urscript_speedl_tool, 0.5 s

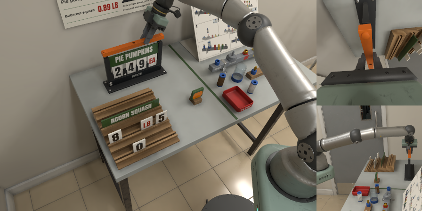R -33 605 857, -43 87 -24, 48 0 -88, 21. Camera 807, 3 77 64, 100 -4 0

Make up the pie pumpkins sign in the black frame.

speedl(in_tool([0.006, 0.002, 0.013, 0.01, -0.02, -0.01]), a=5)
rq_move(254)
